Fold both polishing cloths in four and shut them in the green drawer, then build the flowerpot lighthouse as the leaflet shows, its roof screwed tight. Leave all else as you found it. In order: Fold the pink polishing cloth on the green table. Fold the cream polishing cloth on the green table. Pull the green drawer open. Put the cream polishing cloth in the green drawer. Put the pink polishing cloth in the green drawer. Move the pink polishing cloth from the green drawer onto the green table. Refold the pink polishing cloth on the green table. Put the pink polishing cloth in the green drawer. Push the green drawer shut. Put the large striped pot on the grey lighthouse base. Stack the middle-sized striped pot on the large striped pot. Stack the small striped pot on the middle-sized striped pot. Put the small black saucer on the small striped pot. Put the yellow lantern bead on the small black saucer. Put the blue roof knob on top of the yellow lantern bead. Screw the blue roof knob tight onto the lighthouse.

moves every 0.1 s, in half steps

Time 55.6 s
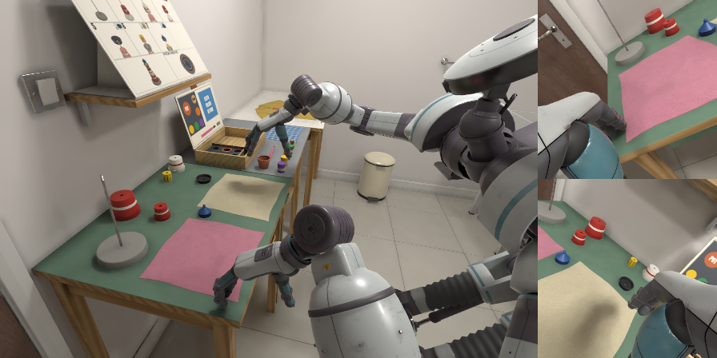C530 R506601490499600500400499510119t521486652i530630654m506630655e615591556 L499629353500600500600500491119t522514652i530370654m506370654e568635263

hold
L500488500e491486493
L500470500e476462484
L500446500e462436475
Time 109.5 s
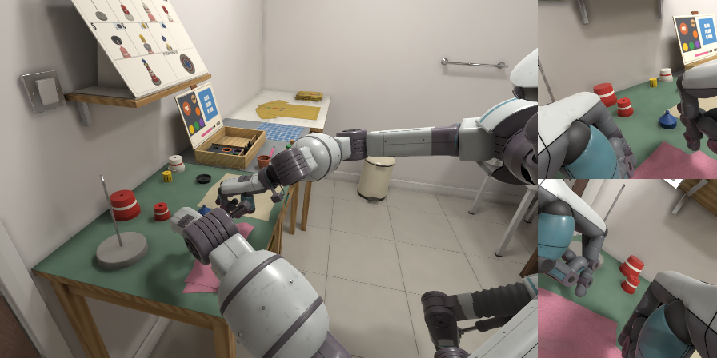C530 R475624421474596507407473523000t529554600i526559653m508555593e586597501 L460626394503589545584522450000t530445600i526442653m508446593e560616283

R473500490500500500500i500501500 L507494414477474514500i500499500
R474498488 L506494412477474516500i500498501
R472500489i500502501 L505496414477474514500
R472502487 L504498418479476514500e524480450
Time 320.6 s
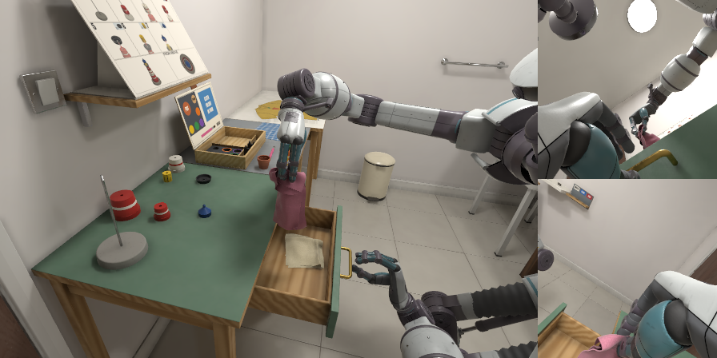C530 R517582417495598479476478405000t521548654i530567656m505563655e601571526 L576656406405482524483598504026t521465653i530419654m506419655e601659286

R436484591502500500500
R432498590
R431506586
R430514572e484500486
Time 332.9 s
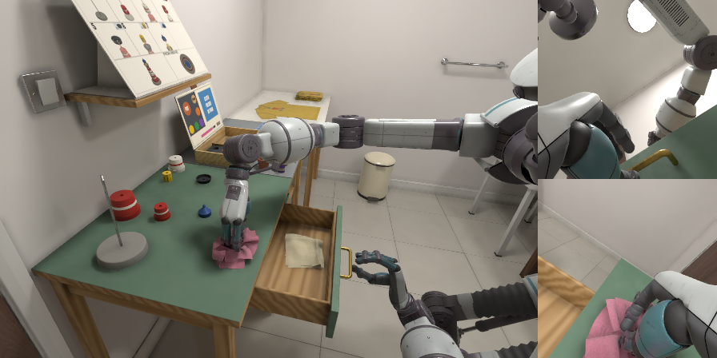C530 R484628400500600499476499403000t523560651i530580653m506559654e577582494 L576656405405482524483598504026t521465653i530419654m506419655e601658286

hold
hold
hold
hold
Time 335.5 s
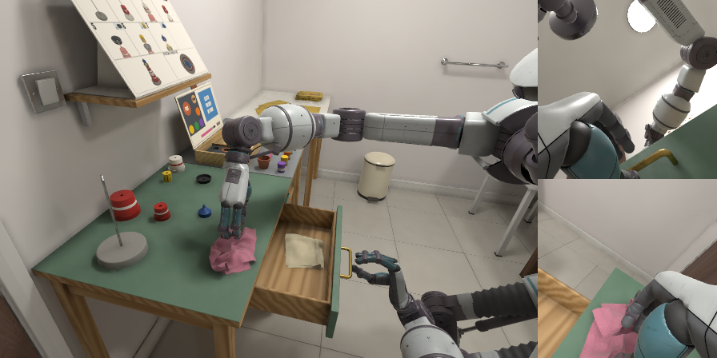C530 R484616402500600500476500403041t521528653i530589655m506591655e576575494 L576656406405482524483598504026t521465653i530419654m506419655e601658286

R500492500
hold
hold
R513512517500492500500m500499500
R527522532500484498500
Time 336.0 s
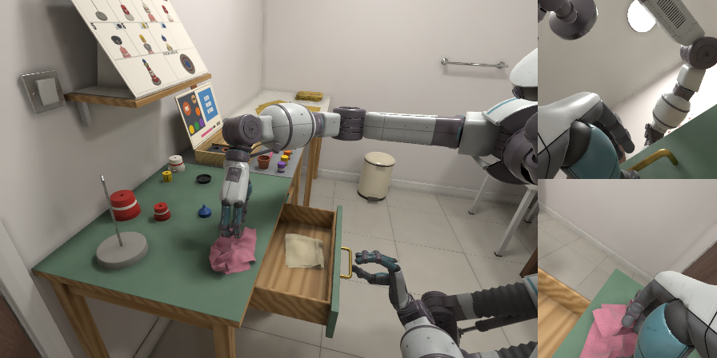C530 R485616403500600501478501402044t521526653i530590655m506590655e577575495 L576656405405482524483598504026t521465653i530419654m506419655e601658286

R536530542500480498500
R536530542500480498500
R529530532500486500500
R518530520500492500500
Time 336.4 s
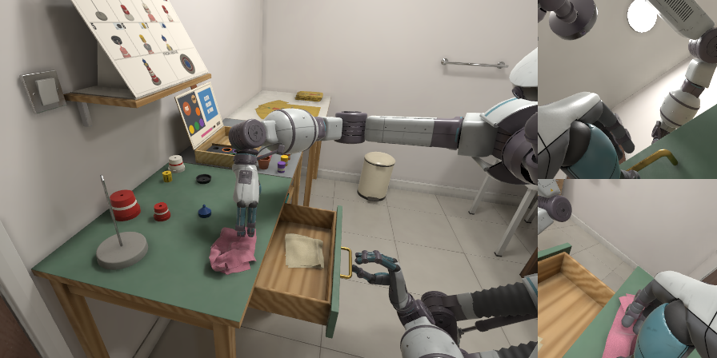C530 R492623411500600500491500400043t521526653i530590655m506590655e581580502 L576656406405482524483598504026t521465653i530419654m506419655e601658286

R509530510e506510507
R503528505500498498500e502506501
R500516502
hold
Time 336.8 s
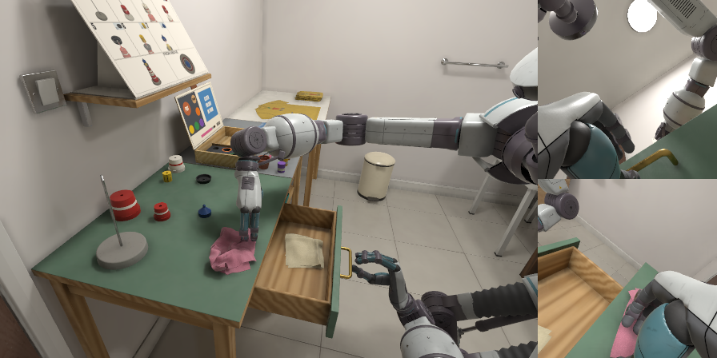C530 R494628413501600500493500400043t521526653i530590655m506590655e583582503 L576656405405482524483598504026t521465653i530419654m506419655e601658286

hold
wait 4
R500502500
R500506500
R500508500
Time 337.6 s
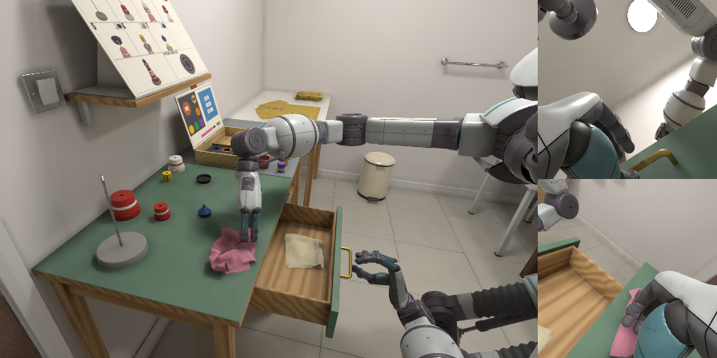C530 R494628413501600500493500400043t521526653i530590655m506589655e583583503 L576656405405482524483598504026t521465653i530419654m506419655e601658286

R500508500
Rm500501500
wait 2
Rt500504500i500497500m500497500
Rt500505500i500495500m500496500
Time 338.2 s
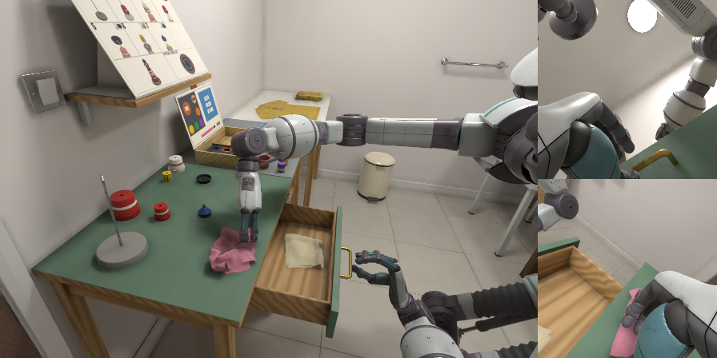C530 R494629413500600499493499400042t521526653i530589655m506589654e583583503 L576656405405482524483598504026t521465653i530419654m506419655e601658286

hold
Rt500504500i500495500m500496500
Rt500504500i500495500m500496500
R500508502t500504500i500495500m500496500
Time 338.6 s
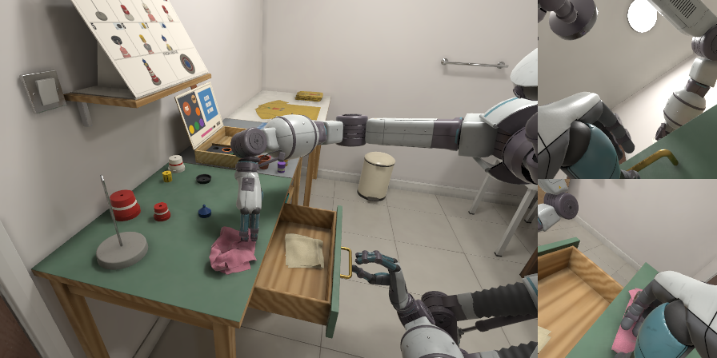C530 R494629412500600499493499400032t521532653i530584655m506584654e583583503 L576656405405482524483598504026t521465653i530419654m506419655e601658286

Rt500504500i500495500m500496500
Rt500504500i500495500m500496501
Rt500504500i500495500m500496501
Rt500504500i500494500m500496500
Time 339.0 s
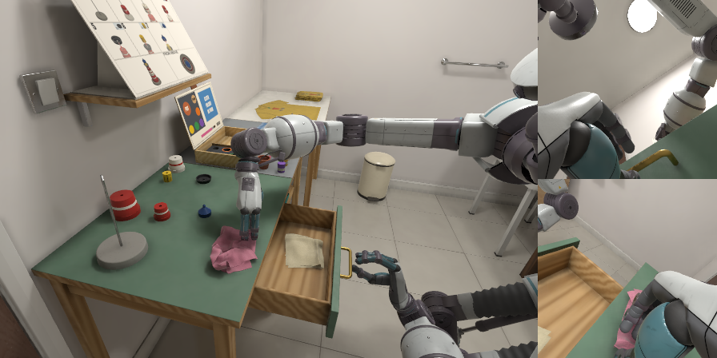C530 R494628412500600499493499400022t521537653i530579655m506579655e583583503 L576656405405482524483598504026t521465653i530419654m506419655e601658286

Rt500504500i500494500m500495500
Rt500504500i500494500m500495500
Rt500504500i500494500m500495500
Rt500504500i500494500m500495500
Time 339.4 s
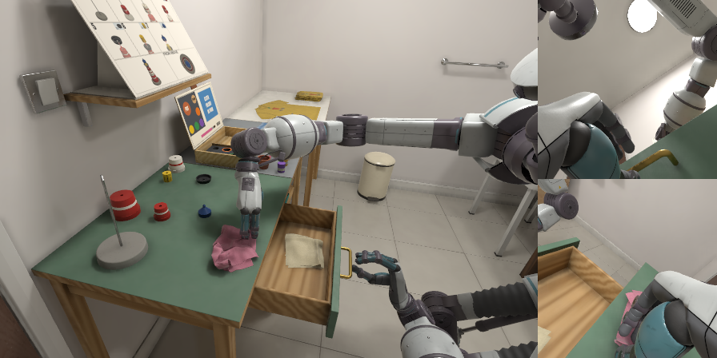C530 R494628412500600499493499400012t522541653i530573655m506573654e583583503 L576656405405482524483598504026t521465653i530419654m506419655e601658286

Rt500505500i500493500m500495500
Rt500505500i500493499m500495500
Rt500505500i500492499m500495500
R500508502t500505500i500493499m500495500
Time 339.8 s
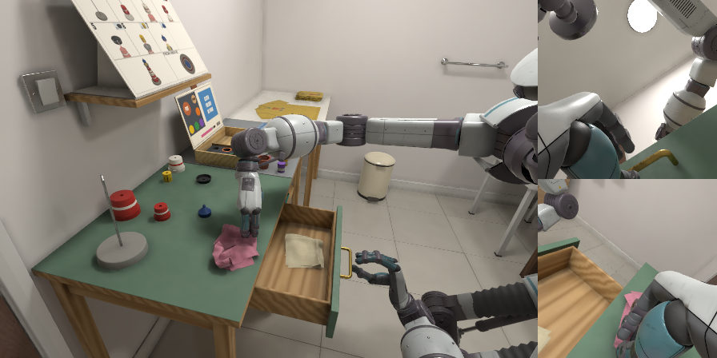C530 R494628412500600499493499400001t522545654i530566655m506568655e583583503 L576656405405482524483598504026t521465653i530419654m506419655e601658286

Rt500506500m500495500
Rt500505499i500499499m500495500
Ri500495498m500499499
Rt501511497i500491497m500497498
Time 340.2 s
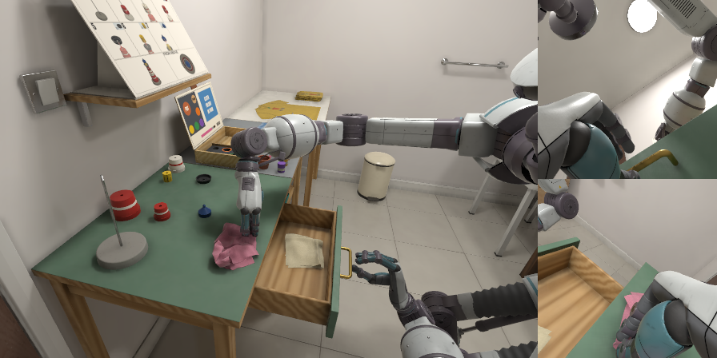C530 R494628412500600500493500400000t521545654i530564655m506564655e583583503 L576656405405482524483598504026t521465653i530419654m506419655e601658286

Rt501516495i499490496m500496497
Rt502518494i499490496m500495498
Rt503518495
hold
hold
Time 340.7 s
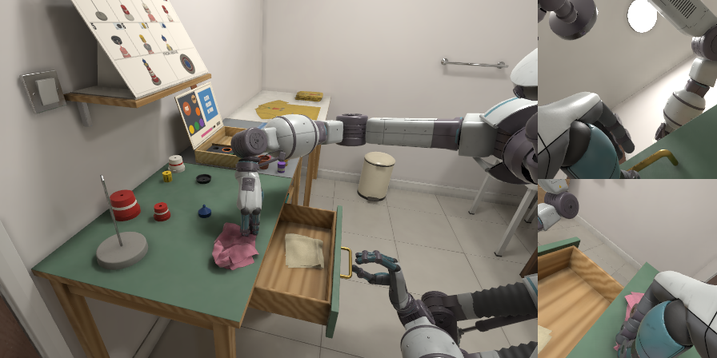C530 R494628413500600500493500400000t519545654i530559653m505563654e583583503 L576656405405482524483598504026t521465653i530419654m506419655e601658286

hold
R498488499500502500500 L514484497500500498500t500502500i500497500m500498499
R497468497500506500500 L523464494499500496500t500504500i500496500m500496499
R497452495500510500500 L516434498498500492500m500496500
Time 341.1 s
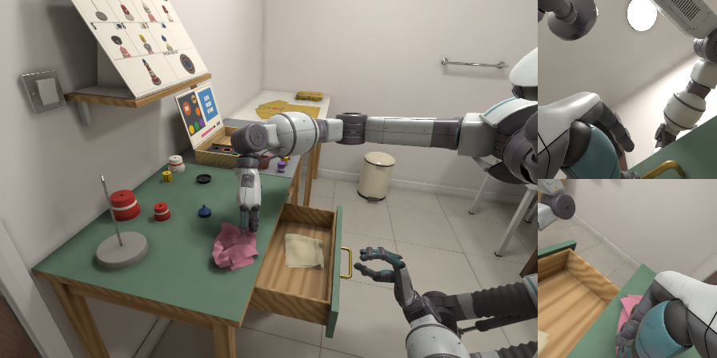C530 R493624412501600500490500401000t518545654i530557653m505563654e582581503 L579651405404485524485599504031t521468653i530416654m506416654e602658285

R499448496500512502500 L498412507498500490500e486486487
R498446500499516502500 L472406513496500483500e474482494
R497446505495520503500 L451410519494500477500e470482497
R496440509489526505500 L437420520493500471500e469482502
